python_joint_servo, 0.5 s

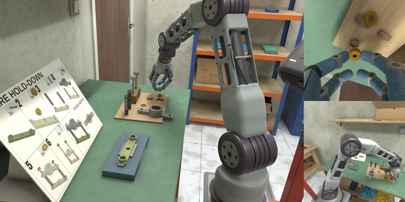R joints 56 22 101 0 38 -91, 663 -511 60, 19 -28 -94, 82 57 0, 17, tips 18 -15 146, 18 18 146, -18 11 144, -18 -11 144. Torso joints 245. Base. Camera 491 690 533, 15 -90 -42, -98 -18 3
arm.servo_j([0.979, 0.378, 1.760, 0.001, 0.665, -1.582])
arm.gripper.move(0.017)
arm.move_thumb(0.018, -0.015, 0.146)
arm.move_index(0.018, 0.018, 0.146)
arm.move_middle(-0.018, 0.011, 0.144)
arm.move_ring(-0.018, -0.011, 0.144)
torso.move(0.245)
base.move(0.000, 0.000, 0.000)

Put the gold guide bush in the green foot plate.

arm.servo_j([0.978, 0.369, 1.756, 0.000, 0.678, -1.580])
arm.gripper.move(0.002)
arm.move_thumb(0.018, -0.012, 0.146)
arm.move_index(0.018, 0.014, 0.145)
arm.move_middle(-0.018, 0.015, 0.145)
arm.move_ring(-0.018, -0.014, 0.146)
